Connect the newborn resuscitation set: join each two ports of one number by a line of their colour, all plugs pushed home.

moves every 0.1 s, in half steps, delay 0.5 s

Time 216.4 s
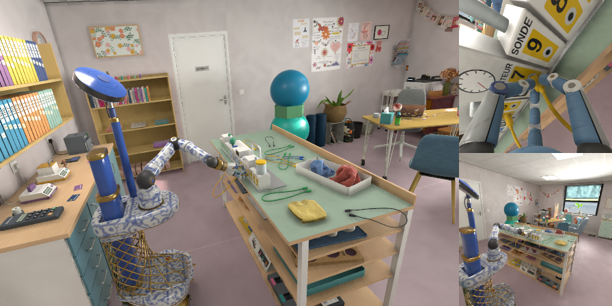C521 R508687627581554524447584486013t500491643i516506646m485507645e392629657

Rt500505500i494497500m505497500
Rt500501500m505497500
Ri499499500m503498500
Rt500511495i487492492m513492493
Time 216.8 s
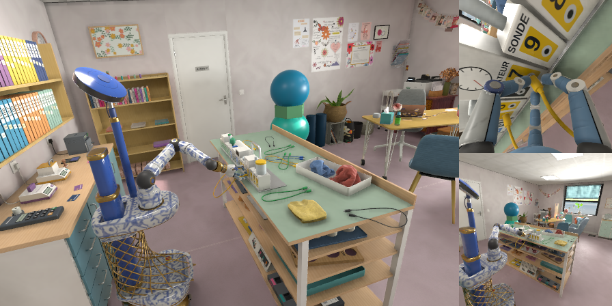C521 R507688627583550525452587487024t500482646i519509646m481511646e392633658

R502500502497500507500t500521488i475486482m525486482
R504496501496500513500t500522487i474486481m526485481
Rt500519489i477488483m524487483
R502498500499500504500t500518490i477487484
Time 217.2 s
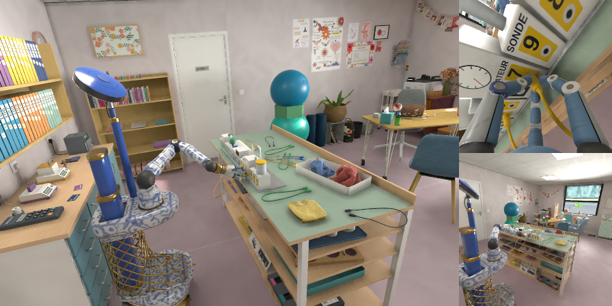C521 R507688626584547525454588488017t500484647i513508648m484509648e392634659

Rt500519489i476487482m525486482
Rt500520488i474486481m526485480
R502502502496500499500
R505500503475498494500m526485481e482532523
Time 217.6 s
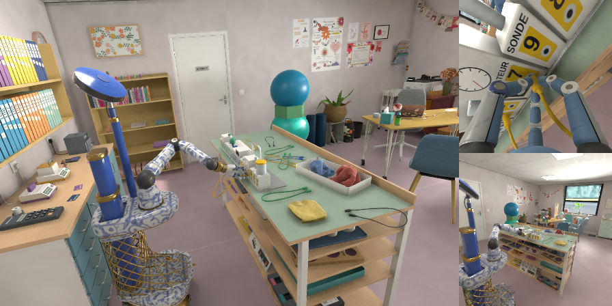C521 R508688627582551525450586487012t500487646i512506646m486508647e392632658

R507500507451498488500t500522487i472484478m529483478
R510500509449500486500t500524485i469483475m532482475
R511502508466500491500
R513502504509500505500
